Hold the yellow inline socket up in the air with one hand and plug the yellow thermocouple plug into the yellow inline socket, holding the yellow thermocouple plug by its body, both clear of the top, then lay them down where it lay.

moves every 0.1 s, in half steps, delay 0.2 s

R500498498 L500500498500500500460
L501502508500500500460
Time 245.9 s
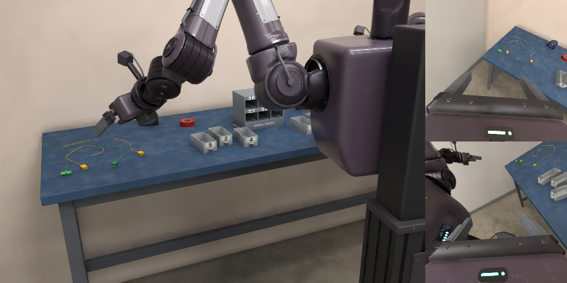C520 R587569543420548464481537591110e704567534 L443572478440558555563493577110e511482486

L498508524498502500460
R502500498 L497516548496502497500
L495524572495502495460
L495530588493504495460
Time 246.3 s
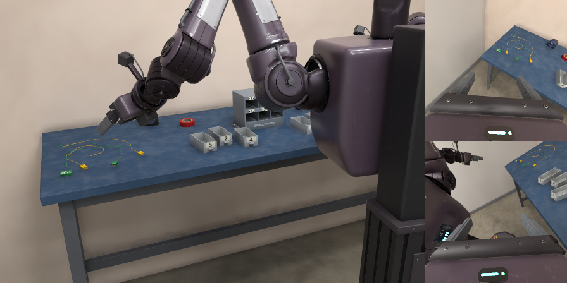C520 R587569543420548464481537591110e704567534 L443574484441560555564494576080e512484491

L494534596493504495468
L494536598493504495500e541532577
L494536598493504495500e544536571
L493536600493504495500e544540569
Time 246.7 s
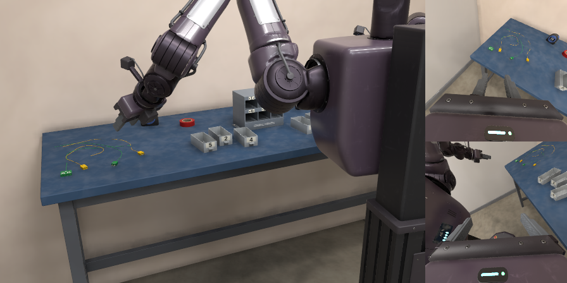C520 R587569543420548464481537591110e704567534 L441582505445565552566495575034e519490508

L491536600491504495500e543544563
L491536600491504495500e540544555
L494538598493504495500
L494538598493504495500
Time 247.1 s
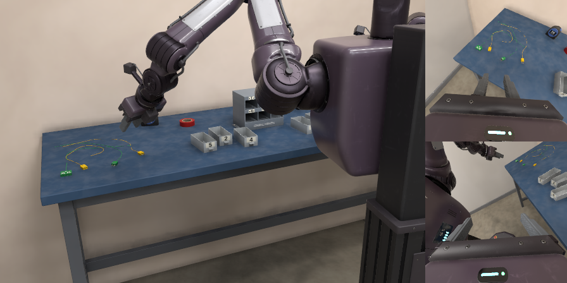C520 R588569543420548464481537591110e704567534 L439589525449570550568497573034e526496518

L492540598493504495500
L492540596493504495500
L492542596493504495500e500538526
L492544594493504495500e491538523
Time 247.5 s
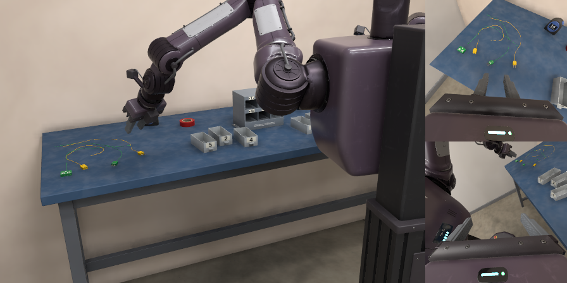C520 R588569543420548464481537591110e704567534 L437600550455576547571498571034e531509530

L492548592493504495500e484542524
L493552586493504495500e478546523
L493554576493502495500e475546521
L494548554e478540515
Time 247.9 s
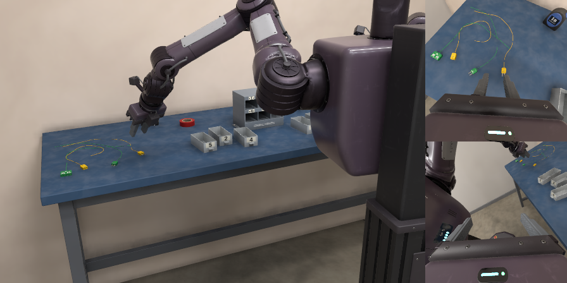C520 R588569543420548464481537591110e705567534 L436611571460581543573499569034e528517535

L496536528
L499522508
hold
L500500498500502500500
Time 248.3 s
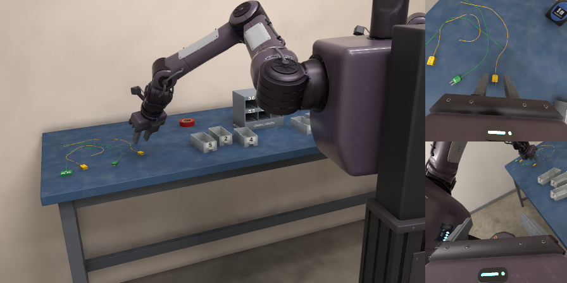C520 R587569543420548464481537591110e705567534 L435620579461582542573500569034e525523537

L500498498
hold
hold
hold
hold
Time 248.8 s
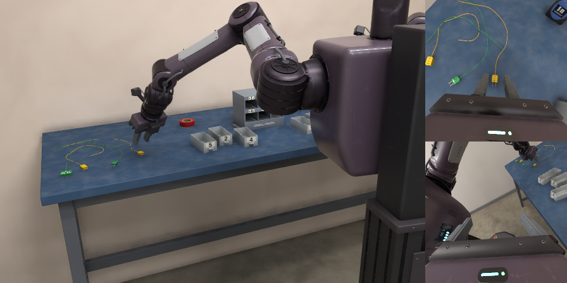C520 R588569543420548464481537591110e705567534 L435620579461582542573500568034e525524537

hold
L501496496
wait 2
L500502498
L501512496
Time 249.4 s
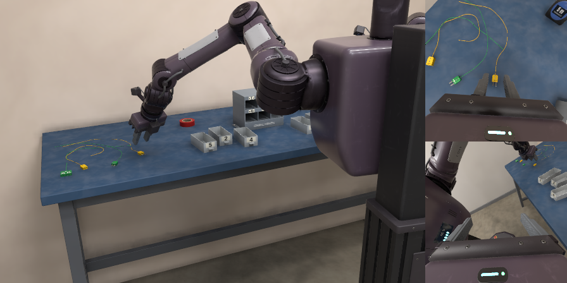C520 R588569543420548464481537591110e705567534 L435620579461582542573500568034e525524537

L501524496
L499534496
L499536496
L501528496
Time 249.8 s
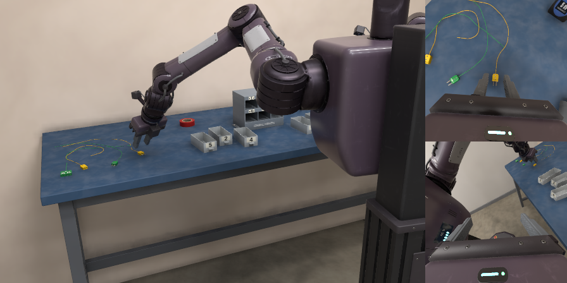C520 R588569543420548464481537591110e705567534 L435624579461582542573500568034e524525537

L501518496
L500512498
L502506498e505514505
L502502498
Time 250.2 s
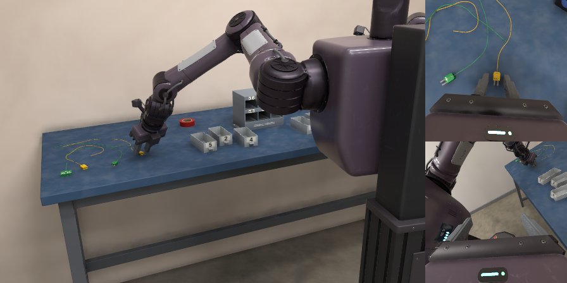C520 R588569543420548464481537591110e705567534 L434630578461582542573500568034e523529539

hold
hold
L500500498500502500466
hold
hold
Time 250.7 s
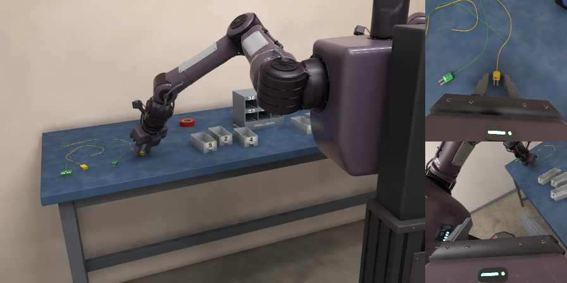C520 R588569543420548464481537591110e705567534 L435630578461582542573500568034e523531539

hold
hold
L500500500
hold
